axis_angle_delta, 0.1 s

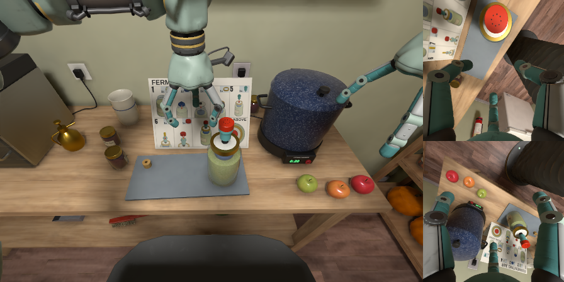R 356 -319 407, 0 0 -100, 0 100 0, 142, tips 0 -82 147, 71 41 147, -71 41 147. L 451 36 346, 0 0 -100, -50 -87 0, 84, tips 0 50 147, 43 -25 147, -44 -25 146. Base. Camera 106 -3 618, 69 0 -73, -1 -100 0

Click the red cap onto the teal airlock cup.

done
